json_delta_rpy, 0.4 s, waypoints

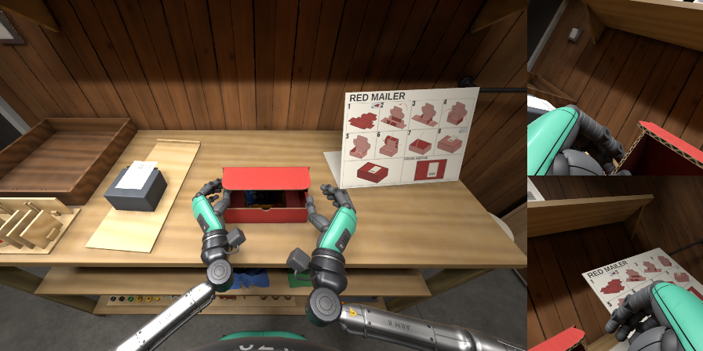R 392 -127 1022, 94 23 -26, 33 -81 47, 24, tips 15 27 124, 21 67 125, 4 66 125, -13 67 122, -27 69 109. L 456 105 983, 93 -31 -19, -36 -84 -40, 0, tips 17 -38 124, 22 -56 126, 4 -49 125, -12 -52 121, -27 -48 109. Base. Head 0 45. Camera 97 0 1402, 69 0 -73, 0 -100 0

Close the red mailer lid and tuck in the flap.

{"right": {"position": {"x": -2.6, "y": 41.0, "z": 56.7}, "rotation": {"roll": -18.7, "pitch": 12.2, "yaw": 0.0}, "grip": 0.26, "thumb": {"thumb_x": 0.4, "thumb_y": 0.2, "thumb_z": -0.3}, "middle": {"middle_x": 0.0, "middle_y": 0.2, "middle_z": 0.1}, "ring": {"ring_x": 0.0, "ring_y": -0.1, "ring_z": 0.1}, "little": {"little_x": 0.0, "little_y": -0.3, "little_z": 0.0}}, "left": {"position": {"x": 0.3, "y": -1.2, "z": -2.4}, "rotation": {"roll": 0.3, "pitch": 0.4, "yaw": -0.4}, "thumb": {"thumb_x": -6.0, "thumb_y": -9.0, "thumb_z": -3.0}, "index": {"index_x": -1.1, "index_y": 10.4, "index_z": -3.8}, "middle": {"middle_x": 0.1, "middle_y": 1.9, "middle_z": -1.0}, "ring": {"ring_x": 0.1, "ring_y": -0.3, "ring_z": -0.1}}, "base": {"forward": 0.1, "left": 0.0, "turn_left": 0.0}}
